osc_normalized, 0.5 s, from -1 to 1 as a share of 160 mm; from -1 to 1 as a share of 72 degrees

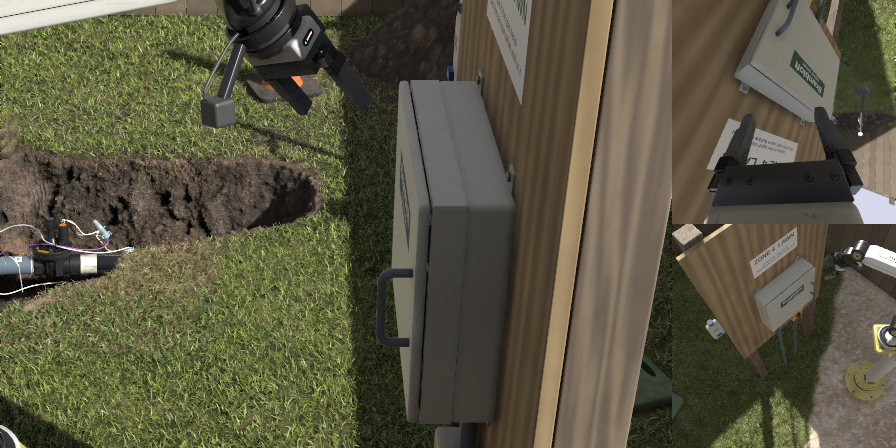R 477 -169 1380, 55 -23 -80, -10 94 -33, 68. Camera -238 -868 1822, 62 60 -50, 70 -72 1

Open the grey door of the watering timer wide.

[-0.005, -0.002, -0.121, -0.107, 0.045, 0.129, -1.00]
